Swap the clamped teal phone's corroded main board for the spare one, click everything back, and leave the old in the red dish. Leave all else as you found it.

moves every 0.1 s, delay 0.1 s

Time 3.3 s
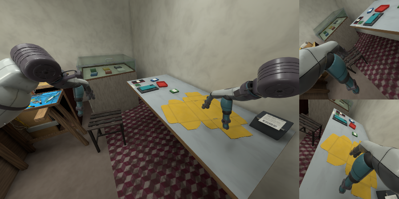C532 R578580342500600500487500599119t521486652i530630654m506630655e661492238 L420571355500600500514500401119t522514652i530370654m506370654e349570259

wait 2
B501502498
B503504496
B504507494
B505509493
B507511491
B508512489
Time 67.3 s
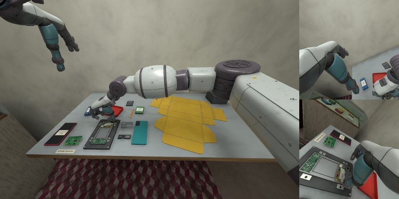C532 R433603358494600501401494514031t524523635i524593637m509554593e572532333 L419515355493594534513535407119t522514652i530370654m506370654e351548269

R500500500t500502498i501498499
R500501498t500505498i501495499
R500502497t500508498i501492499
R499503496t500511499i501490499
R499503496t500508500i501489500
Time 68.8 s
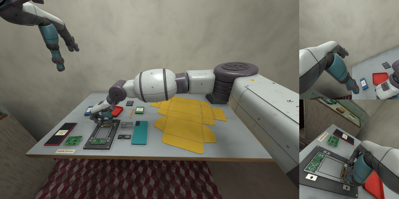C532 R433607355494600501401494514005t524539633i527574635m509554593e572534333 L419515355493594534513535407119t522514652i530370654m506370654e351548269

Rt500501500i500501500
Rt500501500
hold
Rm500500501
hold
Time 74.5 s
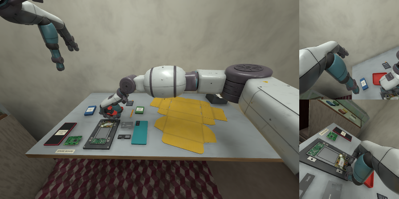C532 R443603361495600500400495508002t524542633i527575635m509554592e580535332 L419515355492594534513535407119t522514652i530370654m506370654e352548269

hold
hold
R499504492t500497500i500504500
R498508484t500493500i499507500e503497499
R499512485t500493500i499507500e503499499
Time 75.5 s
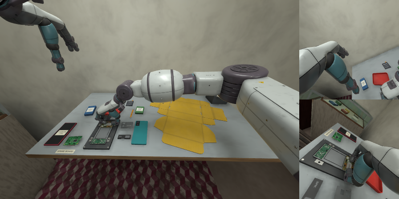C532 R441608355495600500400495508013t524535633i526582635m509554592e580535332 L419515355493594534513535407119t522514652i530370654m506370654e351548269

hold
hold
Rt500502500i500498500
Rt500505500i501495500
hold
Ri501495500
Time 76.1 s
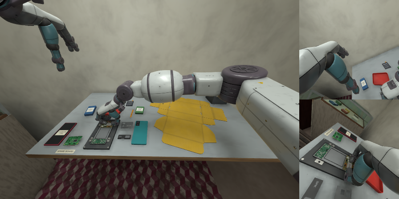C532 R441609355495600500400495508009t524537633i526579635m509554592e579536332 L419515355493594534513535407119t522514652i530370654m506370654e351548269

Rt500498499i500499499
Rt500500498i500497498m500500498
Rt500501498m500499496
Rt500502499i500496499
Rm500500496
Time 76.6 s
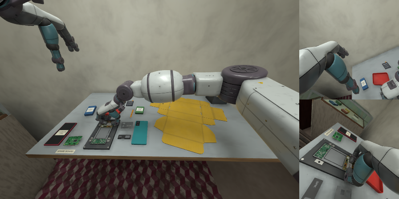C532 R441609355495600500400495508008t524537633i526578635m509553590e579536332 L419515355493594534513535407119t522514652i530370654m506370654e351548269

Rt500503499m500500496
Rm500500496
Rm500500496
Rm500500497
R500499500m500501497
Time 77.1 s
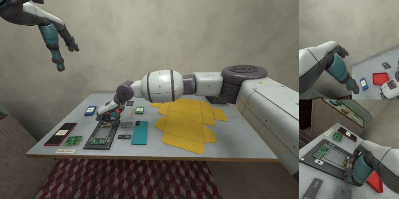C532 R441609355495600500400495508008t524537633i526578635m509553584e579536332 L419515355493594534513535407119t522514652i530370654m506370654e351548269

R500497500
R500495500
R499493500
R495493505
R490494511
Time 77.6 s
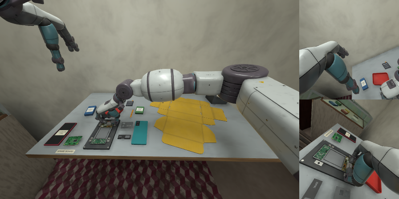C532 R441607355495600500400495508009t524537633i526578635m509554582e579535332 L419515355493594534513535407119t522514652i530370654m506370654e351548269

R483497517
R479499520e477505504
R481503519e479504503
R486506515
R491508509
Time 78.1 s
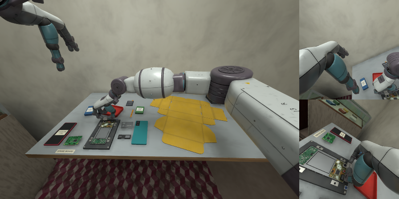C532 R433606364495600500400495507009t524537633i526578635m509554582e570537334 L419515355492594534513535407119t522514652i530370654m506370654e352548269

R496509505
R498507503
R499505502
R499503500
Ri501496498m500501499
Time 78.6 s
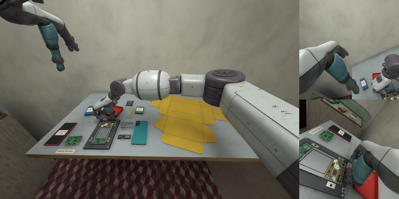C532 R430610366495600500400495507009t524537633i526578635m509554582e567540334 L419515355493594534513535407119t522514652i530370654m506370654e351548269

hold
hold
Rt500502500i500498500
Rt500501500i499500500m500499501
Rt500499500i500501500
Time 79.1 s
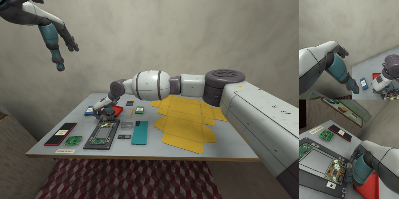C532 R430610366495600500400495508009t524537633i526577636m509555581e567540334 L419515355493594534513535407119t522514652i530370654m506370654e351548269

hold
Rt500498500i500502500
Rt500497500i499504500m500500505
Rt500498500m500500507
Rm500500508
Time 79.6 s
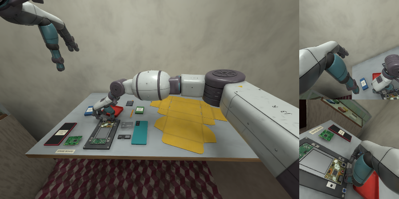C532 R430610366495600500400495508012t524534633i526581635m509554584e567540334 L419515355493594534513535407119t522514652i530370654m506370654e351548269

R501498500500501501500i500501500m500500506
R501494500500504501500m500500504
R501492499500508500500
R500493498500514500500m500500502e500475499
R500495499500518500500e500470498
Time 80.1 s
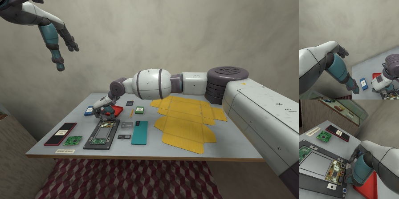C532 R431608366495600501401495516014t524534633i526582635m509554592e568537334 L419515355493594534513535407119t522514652i530370654m506370654e351548269

R501495499500519500500e499468497
R501496498500518500500
R501496498500518500500
R501498497500519500500
R502497498501519500500
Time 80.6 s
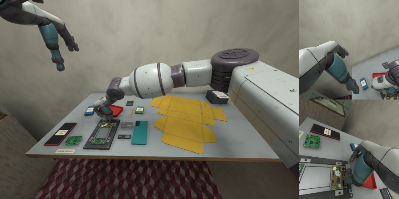C532 R431605365495600502412495547014t524534633i526582635m509554593e567524333 L419515355493594534513535407119t522514652i530370654m506370654e351548269

R502497498501519500500e494491499
R502497498500519500500
R501497497500519500500
R501498498500519500500e489496500
R502498497500519500500
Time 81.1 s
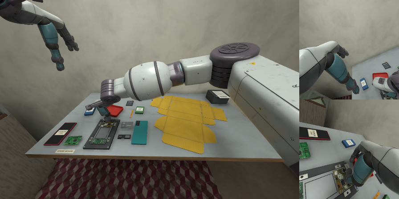C532 R432604364496600504433494574014t524534633i526582635m509554593e565520332 L419515355493594534513535407119t522514652i530370654m506370654e352548269

R502498497501519500500
R502499497501519499500e485496500
R502499496500519499500
R502499496500519499500e482494499
R502499497500519500500e482495499
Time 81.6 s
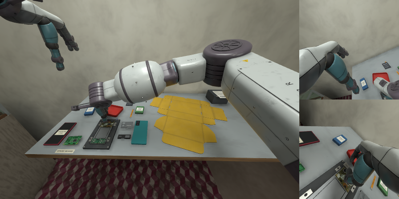C532 R434603363497600505463494593014t524534633i526582635m509554593e558518332 L419514355493594534513535407119t522514652i530370654m506370654e352548269

R502499497500519500500
R503500497500519499500
R502500497500519499500
R501500497500518499500e479498499
R503500495500517499500
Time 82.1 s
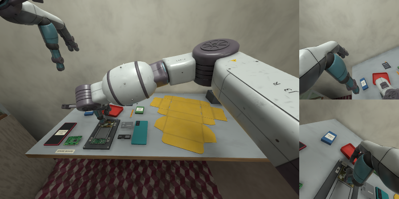C532 R435603361499600506496494600014t524534633i526582635m509554593e550518332 L419515355492594534513535407119t522514652i530370654m506370654e352548269

R506499493500515499500
R506499493500510499500
hold
R501500499500501500500
hold
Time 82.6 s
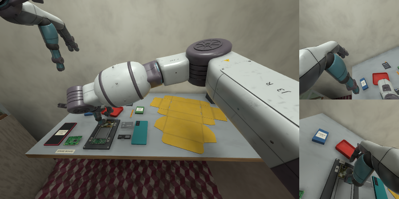C532 R437602359500600506514494599014t524534633i526582635m509554593e544518332 L419515355493594534513535407119t522514652i530370654m506370654e351548269

hold
R494505501t500503500i500496500
R489510501t500505500i500495500e485503499
R489513501500501499500i501495500e485504499
R493510501
R498509500
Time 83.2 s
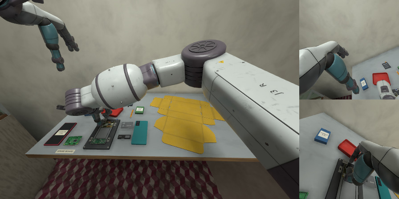C532 R434606359501600506515494599008t524538633i526578635m509554593e540519331 L419515355492594534513535407119t522514652i530370654m506370654e352548269

R501506500t500501500
R501504500
Rt500501500
Rt500499499i500498499m500500499
Rt500500501i500499500m499500500
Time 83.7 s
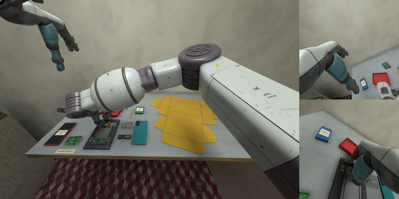C532 R433609360501600506515494599005t524540633i527577635m509554593e539521332 L419515355493594534513535407119t522514652i530370654m506370654e351548269

Rt500501500i500498500
R500499500t500505501i500496501
Rt500505500i500495500
Rt500504500i501495500
Rt500499500i501494500
Rt500500499i500498499
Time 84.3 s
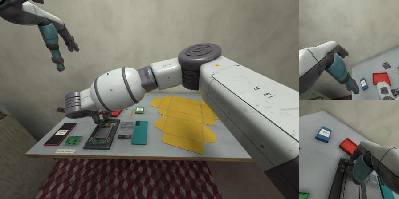C532 R433608359501600506515494599000t524543634i527572636m508554593e539521332 L419515355493594534513535407119t522514652i530370654m506370654e351548269

Rt500503498i500497498m501500497
Rm501499496
Rt501506498i501497498
Rt501505498m500500496
Rm500500496
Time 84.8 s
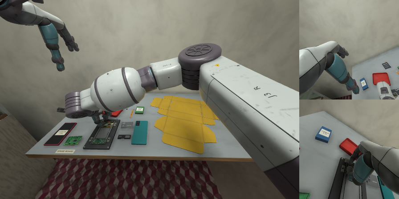C532 R433608360501600506515494599000t524542633i527571636m509553589e539521332 L419515355493594534513535407119t522514652i530370654m506370654e351548269

Rm500500496
Ri500496498m500500496
hold
hold
R500498500m500501498
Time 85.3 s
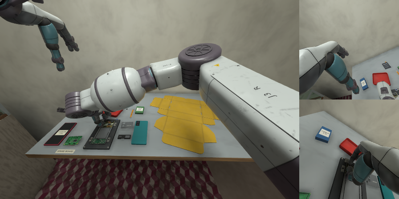C532 R433608360501600506515494599000t524542633i527571636m509553584e539521332 L419515355493594534513535407119t522514652i530370654m506370654e351548269

R500497500
R500495500
R500494499
R497494493
R493496485
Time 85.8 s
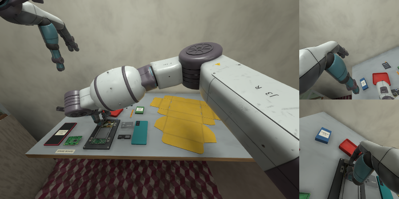C532 R433606359501600506515493599000t524542633i527571636m509554582e539520332 L419515355493594534513535407119t522514652i530370654m506370654e351548269

R488498476e487495497
R486499471
R487501473500499500500
R490506478
R494508486
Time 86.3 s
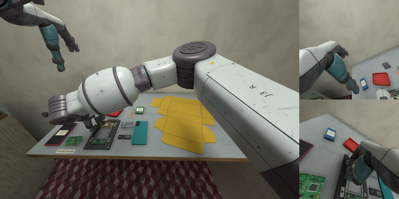C532 R428606348501600507515493599000t524542633i527571636m509554582e534519331 L419516355493594534513535407119t522514652i530370654m506370654e351548269

R496508492
R498507496
R499506498
R500504499
hold
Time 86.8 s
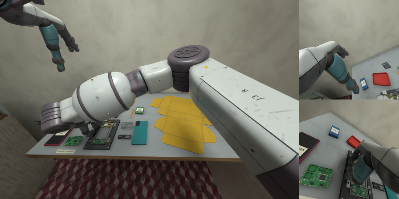C532 R426610344501600506514493599000t524542633i527571636m509554582e530522331 L419516355493594534513535407119t522514652i530370654m506370654e351548269

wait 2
Rt500502499i500498499
Rt500501500i500499500
Rt500499500i500501500
hold
Rt500498500i500502500
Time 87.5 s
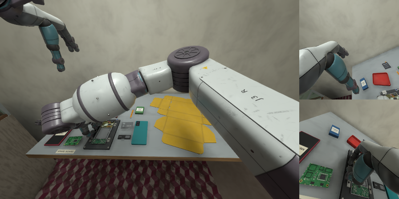C532 R426610344501600506514494599000t524542634i527571636m509554582e530522331 L419516355493594534513535407119t522514652i530370654m506370654e351548269

Rt500497500i499505500m500500504
Rt500498500m500500507
Rm500500508
Rt500501500m500500507
hold
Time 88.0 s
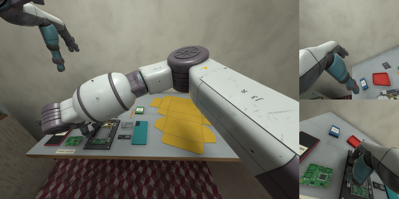C532 R426610344501600506514494599005t524540634i526576636m509554588e530522331 L419516355493594534513535407119t522514652i530370654m506370654e351548269

R500497501
R501491501m500500501e501493499
R506486505e506487499
R512484512
R521487521
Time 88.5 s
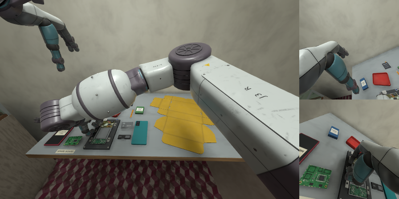C532 R427606344501600506514494599004t524540634i526577636m509554592e532519330 L419515355493594534513535407119t522514652i530370654m506370654e352548269

R530493530
R533498532e535498504
R529499529e529496502
R519499519
R508499509
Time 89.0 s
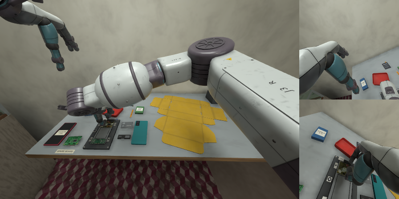C532 R440603358501600506514494599004t524541634i526577636m509554592e547516332 L419515355493594534513535407119t522514652i530370654m506370654e351548268

hold
hold
hold
R494505500t500501499i500498499
R489509500t501503498i501496498m500500498
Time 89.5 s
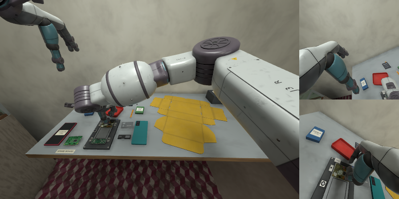C532 R443603360501600506514494599004t524541634i526577636m509554592e549517332 L419515355493594534513535407119t522514652i530370654m506370654e351548269

R490512500t500501499i500498499m500500501
R494512501t500502499i500498499m500500498
R498510501t500499501i500501501m500500502
R500507500
Rt500499501
